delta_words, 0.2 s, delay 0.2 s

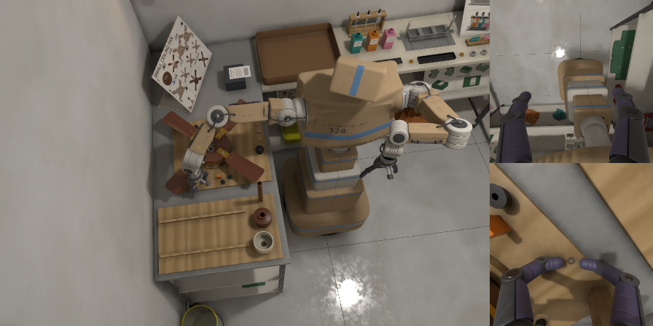R -333 1744 772, 0 100 0, -62 0 -79, 22, tips 0 -19 130, 0 19 130. L 483 1602 749, 0 100 0, -99 0 -11, 126, tips 0 75 146, 0 -74 147. Base. Camera 1754, -6 89 45, 100 7 0

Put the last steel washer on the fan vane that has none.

R left 1 close 4t500504500i500498500 L right 0 B500500500
